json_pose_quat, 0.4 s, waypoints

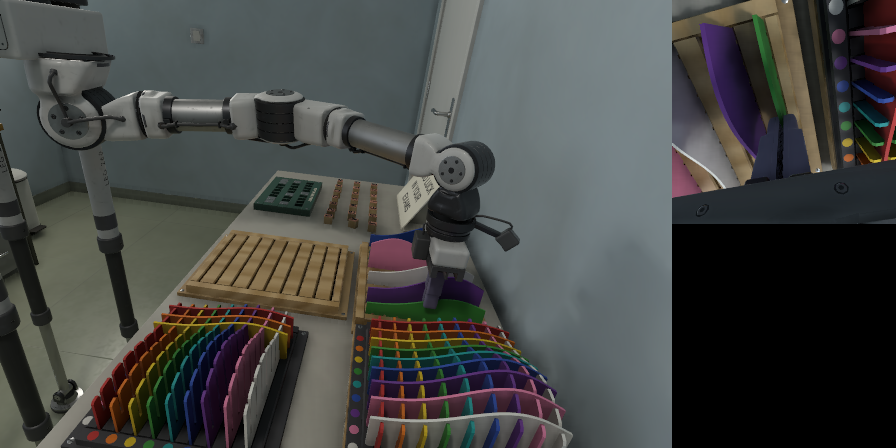R 900 -129 46, 0 0 -100, 1 -100 0, 2. Base. Camera 768 -636 397, -6 90 -43, 99 11 10
{"arm": {"position": [0.900, -0.129, 0.046], "rotation": [0.001, 1.000, 0.004, 0.000], "gripper": 0.002}, "base": [0.000, 0.000, 0.000]}

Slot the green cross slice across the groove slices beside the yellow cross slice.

{"arm": {"position": [0.883, -0.138, 0.100], "rotation": [-0.002, 1.000, -0.004, -0.003], "gripper": 0.000}}
